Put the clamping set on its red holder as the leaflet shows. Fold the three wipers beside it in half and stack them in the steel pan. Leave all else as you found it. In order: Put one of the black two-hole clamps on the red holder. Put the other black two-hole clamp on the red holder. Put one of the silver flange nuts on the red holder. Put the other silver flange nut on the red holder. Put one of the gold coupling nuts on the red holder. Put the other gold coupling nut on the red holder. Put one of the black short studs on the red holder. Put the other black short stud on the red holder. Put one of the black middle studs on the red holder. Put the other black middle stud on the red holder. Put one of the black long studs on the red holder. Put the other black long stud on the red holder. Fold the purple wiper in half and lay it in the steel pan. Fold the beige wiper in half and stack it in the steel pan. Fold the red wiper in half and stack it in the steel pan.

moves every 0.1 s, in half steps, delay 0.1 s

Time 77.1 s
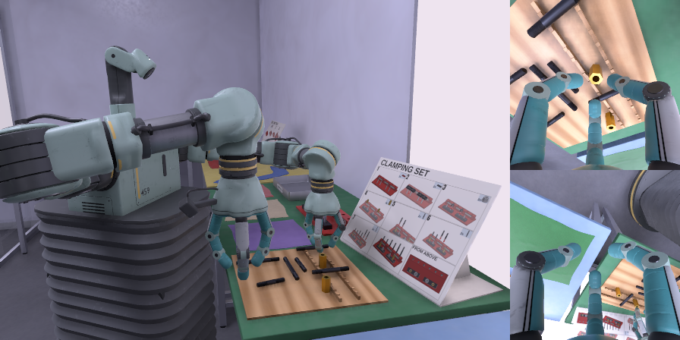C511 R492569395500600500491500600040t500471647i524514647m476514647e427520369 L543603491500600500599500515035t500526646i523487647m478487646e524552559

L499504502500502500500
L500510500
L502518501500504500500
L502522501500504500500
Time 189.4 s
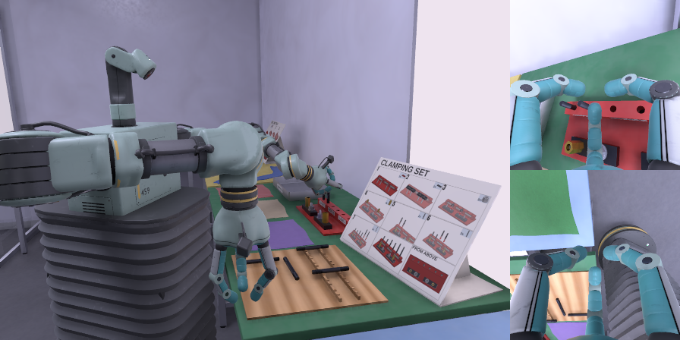C511 R492582395500600500409500541025t500479647i518511647m482510647e426522369 L573590597574545550554506416026t500522632i518489633m482489632e492543624

L485500408484510535500e539476460
L480502408484512535500e541480456
Re504500502 L479504407484512535500e541480456
L474504407484512535500
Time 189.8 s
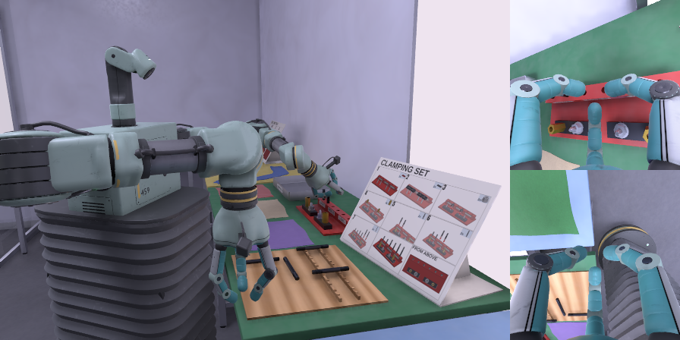C511 R492582396501600500409500541025t500479647i518511647m482510647e426522369 L571591583567561542548508413026t500522632i518489633m482489632e499539618

L470504407486512536500
L466504405486510536500
L464502404484512535500
L462504405484512535500
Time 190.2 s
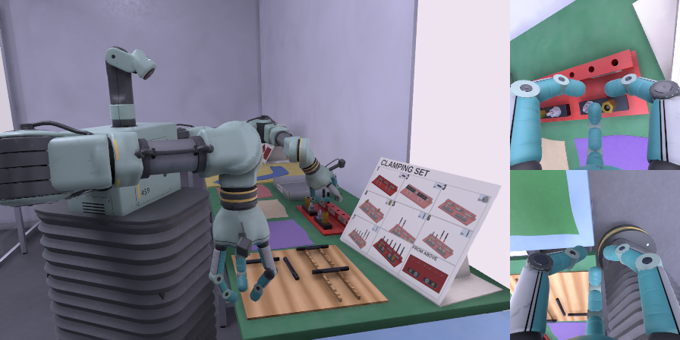C511 R492582395500600500409500541025t500479647i518511647m482510647e426522369 L566593564553579530539509408026t500522632i518489633m482489632e505536611

L459504406484512535500
L456504407484512535500
L454504406484510535500
L454506408484512535500
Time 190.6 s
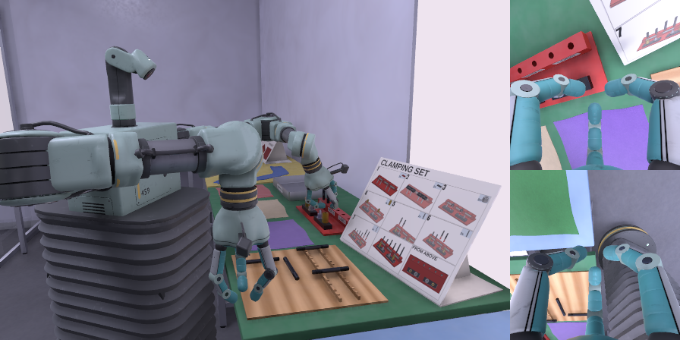C511 R492582395500600500409500541025t500479647i518511647m482510647e426522369 L558595548538591519531507405026t500522632i518489633m482489632e511533603

L452506407484512535500
L449506408484512535500
L448508410486512536500
L447514411486510536500
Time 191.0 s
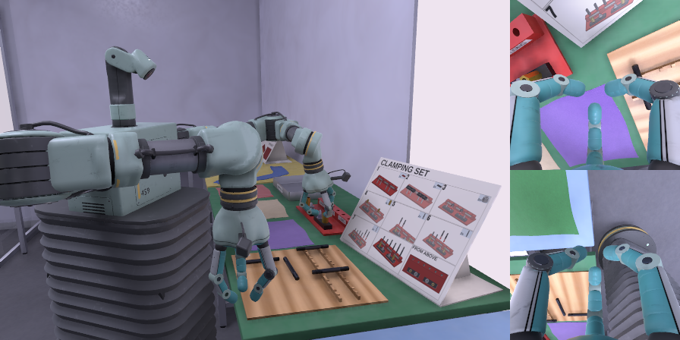C511 R492582395500600500409500541025t500479647i518511647m482510647e426522369 L550597531519598508523504403026t500522632i518489633m482489632e516532594

L451522418485510533500
L461542441488508523500
L476556467493506514500e510538476
L490556488497502505500
